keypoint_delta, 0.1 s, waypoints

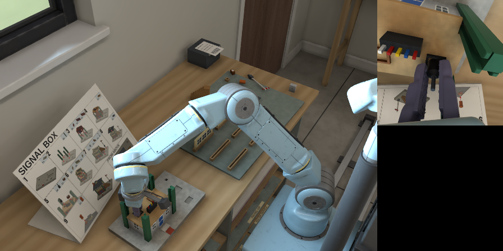R -153 963 676, 0 100 1, -17 1 -99, 14. Base. Camera 1062, 0 68 73, 100 0 0

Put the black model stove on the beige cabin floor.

R500501500502500509498500491
